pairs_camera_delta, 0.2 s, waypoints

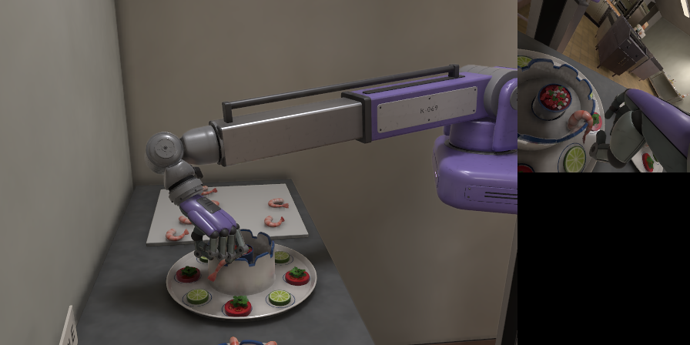R -75 172 903, -3 98 22, 90 12 -42, 9, tips 18 28 104, 18 68 105, 7 36 86, -9 32 78, -18 32 70. Base. Camera 532, -1 -95 -31

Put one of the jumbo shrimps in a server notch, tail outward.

position x=+0 y=+0 z=+0 rotation rx=+0.1 ry=-0.2 rz=-0.1 grip=+1 thumb thumb_x=+0 thumb_y=+0 thumb_z=+0 index index_x=+0 index_y=+0 index_z=+0 middle middle_x=+0 middle_y=+0 middle_z=+0 ring ring_x=+0 ring_y=+0 ring_z=-1 little little_x=+0 little_y=+0 little_z=+1
